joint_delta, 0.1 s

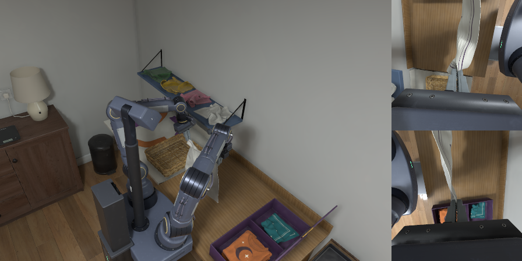R joints -70 6 -39 93 -11 80 -61, 378 -93 479, 17 15 -97, 98 2 17, 2. L joints -3 -2 20 100 -14 78 -66, 373 163 457, 17 -14 -97, -98 -2 -17, 2. Torso joints 585. Base. Camera -381 -840 1445, 50 63 -60, 80 -60 4

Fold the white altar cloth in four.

R500500500500500500500499 L500500500500500500500499 B500500500
